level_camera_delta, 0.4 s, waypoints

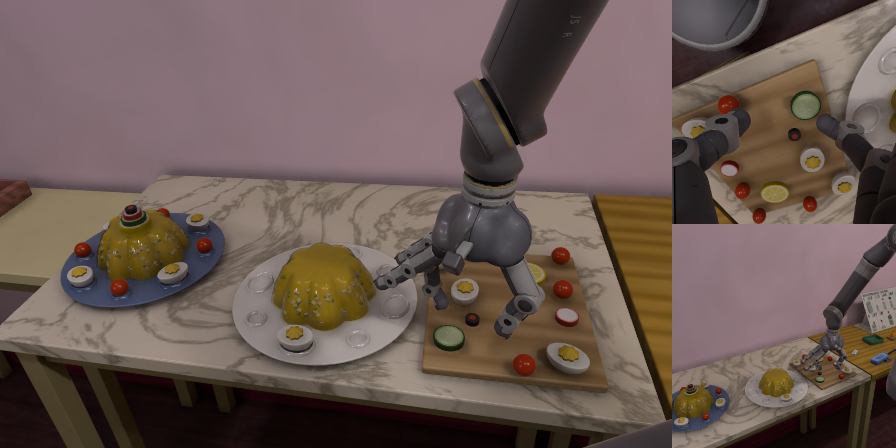R 148 485 541, -3 100 3, -80 -4 60, 67, tips 0 -46 176, 30 122 159, 0 44 178, -30 125 157. Base. Camera 592, -4 53 85, 100 7 0

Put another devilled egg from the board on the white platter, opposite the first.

R630527476500512500501t500500500i500504496m500500500r500500500 B500500500
